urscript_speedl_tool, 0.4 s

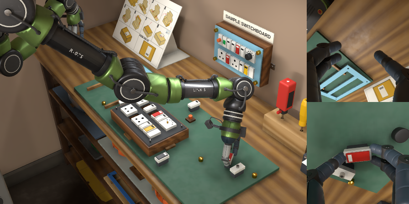R 192 957 993, 0 100 1, 39 -1 92, 39, tips 0 -28 145, 12 28 147, -12 28 146. L -377 840 1644, 0 100 0, 23 0 97, 56, tips 0 37 146, 12 -36 146, -12 -36 147. Base. Camera 1006, -3 59 81, 100 6 0

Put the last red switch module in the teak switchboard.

speedl(in_tool([0.010, 0.006, -0.068, 0.00, -0.02, -0.08]), a=5) # right
rq_move(206) # right
set_thumb([0.000, 0.000, 0.000]) # right
set_index([0.000, 0.000, 0.000]) # right
set_middle([0.000, 0.000, 0.000]) # right
speedl(in_tool([0.000, 0.000, 0.000, 0.00, 0.00, 0.00]), a=5) # left
rq_move(141) # left
set_thumb([0.000, 0.000, 0.000]) # left
set_index([0.000, 0.000, 0.000]) # left
set_middle([0.000, 0.000, 0.000]) # left
set_base([0.000, 0.000, 0.000])
